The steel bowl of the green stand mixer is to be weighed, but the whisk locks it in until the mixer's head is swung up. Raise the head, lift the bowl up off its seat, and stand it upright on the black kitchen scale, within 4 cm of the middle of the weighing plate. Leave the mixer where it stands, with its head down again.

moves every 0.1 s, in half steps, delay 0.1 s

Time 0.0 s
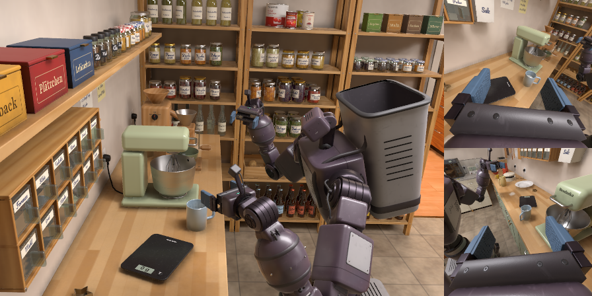C520 R524627674467517407406489532094e573699717 L499629508439508579579497561094e573699459

hold
R495502496505502501500
R486504492511504503460
R473506482522506505460
R458508474534510510460
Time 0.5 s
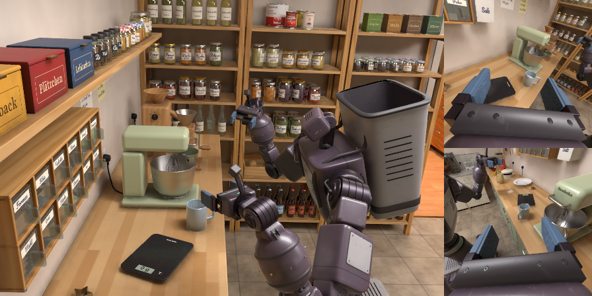C520 R522627672465521409407486533073e573698718 L499629508439508579579497561094e573699459

R449510465544512511462
R445510463548512511500
R443510464548512511500
R443510464550512510500
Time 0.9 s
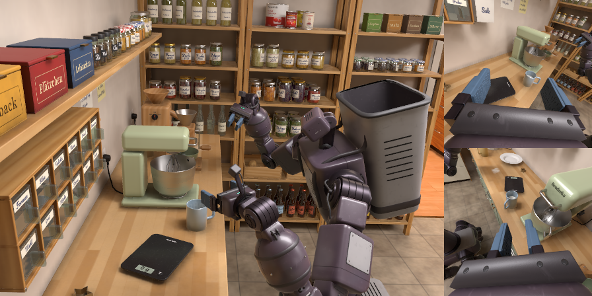C520 R512629665456544422411469533028e568687724 L499629508439508579579497561094e573699459

R443510464550512510500
R443510464552510508500
R443510464552508508500
R443508467551508507500e449388505
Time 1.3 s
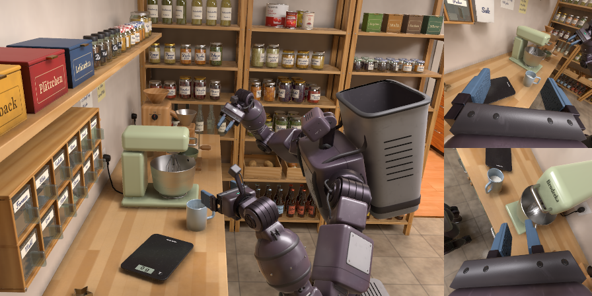C520 R500632658448565445415453525028e560668730 L499629508439508579579497561094e573699459

R445506468550508505500e441396491
R446506469549508503500e429416475
R449506470548506502500e416442457
R450506467547504500500e412454448
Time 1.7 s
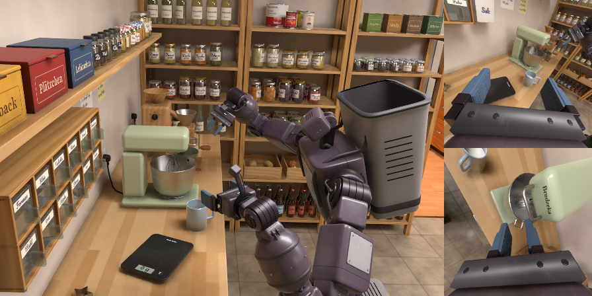C520 R489633651443578474418444512028e549648729 L499629508439508579579497561094e573699459

R456504470542504500500e427450453
R468500477533504501500e452452466
R481500488520502502500e474468480
hold
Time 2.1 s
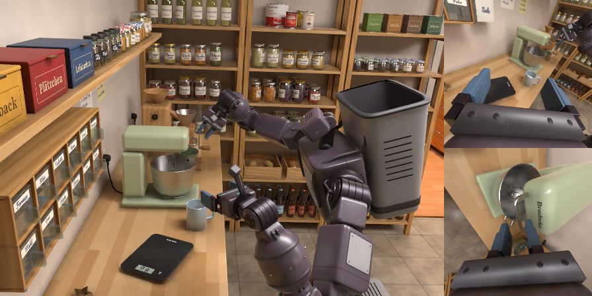C520 R480634646443582498418442498028e533637719 L499629508439508579579497561094e573699459

R498502501502500499500
hold
hold
R491512501e508494505
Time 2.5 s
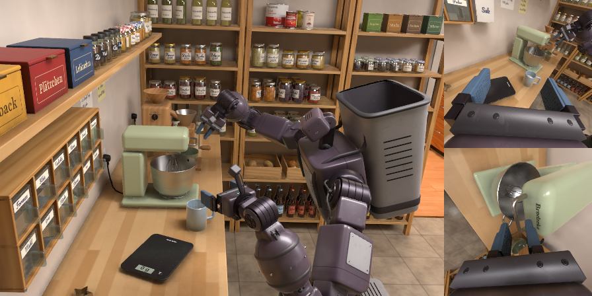C520 R480634646443582499418443498028e533636719 L499629508439508579579497561094e572699459

R482526501e512488509
R474538504e510498508
R472540503
R472540503
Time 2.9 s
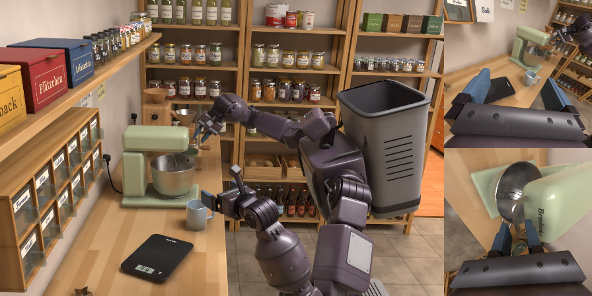C520 R476640646443582499418443498028e534635720 L499629508439508579579497561094e573699459

R478532502
R488520500
hold
R497504499
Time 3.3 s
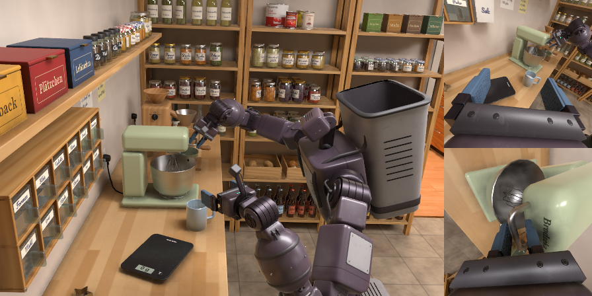C520 R473645647443582498418443498028e534638720 L500629508439508579579497561094e573699459

R497504499500500500472
hold
hold
hold
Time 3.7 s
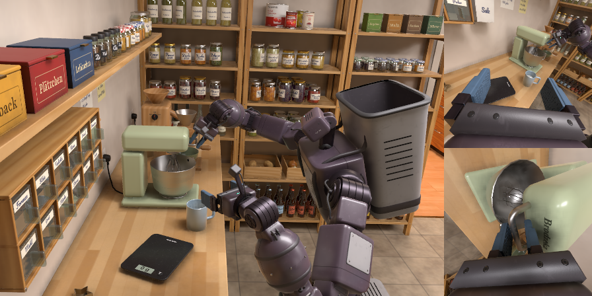C520 R472645647443582498418443498013e534639720 L499630508439508579579497561094e573699459

R498498501
hold
hold
hold
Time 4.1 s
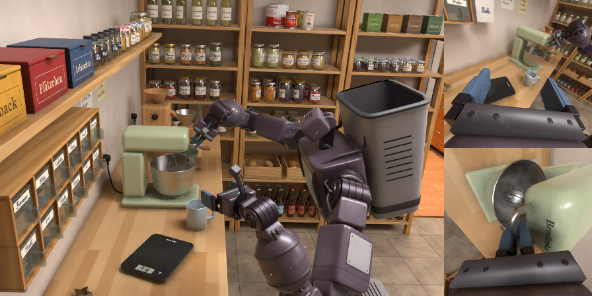C520 R473646646443582498418443497010e534639720 L499629508439508579579497561094e572699459

R496484500 L492506519497496495500
R493468500 L483510541493492488500
R487440501499502503500 L471516571488488477500
R482418501 L462524593484484470460e442436481
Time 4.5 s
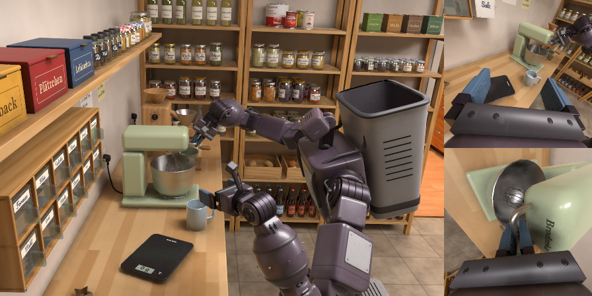C520 R472643646444583498417444497010e533638719 L497630514437514577577494564094e571697458

R479408501 L457528610481480465460e416426492
R474406499499502505500 L454530617480478463460e393424513
R467406499 L451532616481478465500e379428536
R464408498e481442476 L451534616482480466460
